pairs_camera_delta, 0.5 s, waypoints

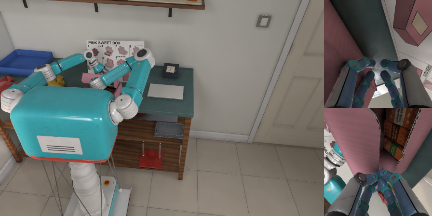R -419 -151 1476, -34 -11 94, -72 67 -18, 0, tips 0 -3 122, 6 0 124, 0 5 122, -6 0 124. L -400 -217 1672, 43 64 64, -34 -54 77, 20, tips 0 15 123, 16 0 123, 0 -18 124, -16 0 123. Base. Camera 983, 3 -77 -63

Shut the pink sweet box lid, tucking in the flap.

R: position x=-8 y=-12 z=-29 rotation rx=-6.2 ry=+5.6 rz=+1.3 grip=+61 thumb thumb_x=+0 thumb_y=-36 thumb_z=+2 index index_x=+34 index_y=+0 index_z=-1 middle middle_x=+0 middle_y=+34 middle_z=+1 ring ring_x=-32 ring_y=+0 ring_z=+0 | L: position x=-1 y=+5 z=+3 rotation rx=+0.1 ry=-0.5 rz=+0.0 grip=+2 thumb thumb_x=+0 thumb_y=+0 thumb_z=+0 index index_x=+0 index_y=+0 index_z=+0 middle middle_x=+0 middle_y=-2 middle_z=+1 ring ring_x=-1 ring_y=+0 ring_z=+0 | base forward=+1 left=+0 turn_left=+0.0
